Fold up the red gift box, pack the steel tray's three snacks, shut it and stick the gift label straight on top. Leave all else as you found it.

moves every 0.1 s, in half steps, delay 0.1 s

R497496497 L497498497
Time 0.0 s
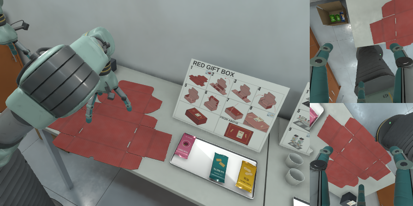C542 R465628384500600500400500507142t500418647i571541647m429541647e466550316 L369614428500600500600500493142t500582647i571459647m429459647e302565408

B499497499
B497491496
B495482493
B492472490
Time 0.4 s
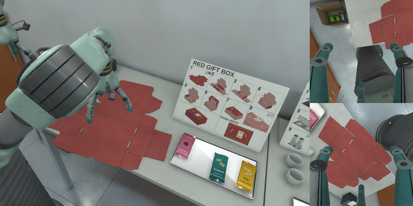C542 R467627383500600500400500508142t500418647i571541647m429541647e468550314 L372614427500600500600500493142t500582647i571459647m429459647e304565408

R507502495 B489463486
B486456483
B484450481
B483446479
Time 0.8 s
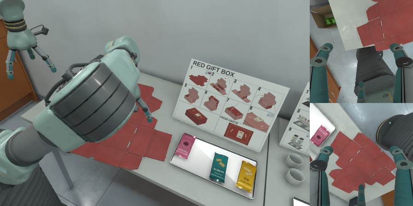C542 R487628371500600500401500512142t500418647i571541647m429541647e482550304 L393614419500600500599500488142t500582647i571459647m429459647e323565404

B482442477
B481440477
B480439477
B481440477
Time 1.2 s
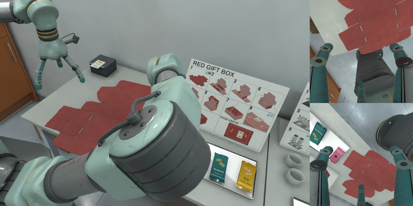C542 R515628351500600500402500519142t500418647i571541647m429541647e505550285 L425614406500600500598500482142t500582647i571459647m429459647e352565395

B482443478
B483447479
B485453481
B488459484
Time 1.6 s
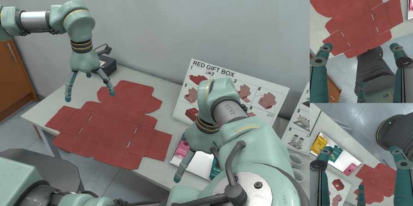C542 R540628330500600500403500525142t500418647i571541647m429541647e526550265 L454614390500600500597500475142t500582647i571459647m429459647e381565385

B490467488
B492475491
B495485494
B498494497
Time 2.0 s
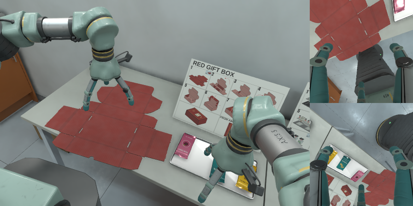C542 R553628318500600500404500528142t500418647i571541647m429541647e538550252 L469614382499600500596500472142t500582647i571459647m429459647e398565378

hold
hold
hold
hold
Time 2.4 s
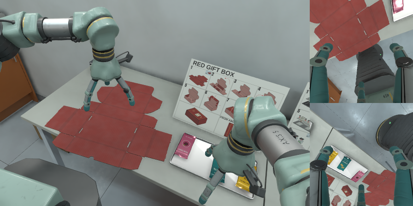C542 R553627318500600500404500529142t500418647i571541647m429541647e539550251 L469614382500600500596500472142t500582647i571459647m429459647e399565377

hold
hold
hold
hold
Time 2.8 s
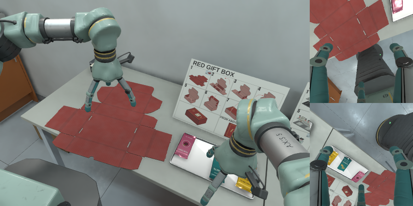C542 R554628317500600500404500529142t500418647i571541647m429541647e540550250 L470614381500600500596500472142t500582647i571459647m429459647e400565377

R497502498 L497502498
R499516497e504520505 L499516497e505520499
R499534497e504538505 L499534497e505538499
R498548499e504552505 L497550498e504554500
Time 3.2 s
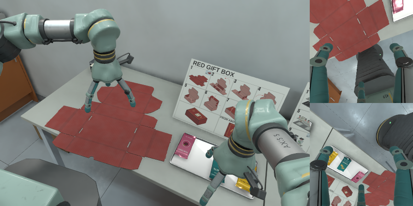C542 R553630318500600500404500529142t500418647i571541647m429541647e540551251 L470616381500600500596500472142t500582647i571459647m429459647e400566377

R498552499e504554505 L497554498e503556502
R497550498e504552505 L497552498e503554502
R497542498e500548504 L497542498e505548499
R497524498e498534503 L497524498e506532494
